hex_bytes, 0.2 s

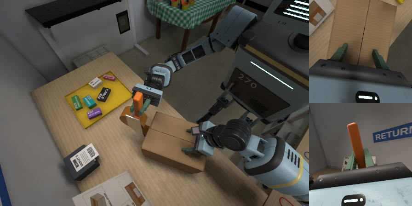R -57 416 225, -31 -34 -89, -94 -4 35, 22. L 140 572 167, -47 86 17, 34 0 94, 74. Base. Camera 782, 0 85 52, 100 0 0

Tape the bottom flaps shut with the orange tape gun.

81180D80A800800800FFF7FB7FF807800800800551800800800
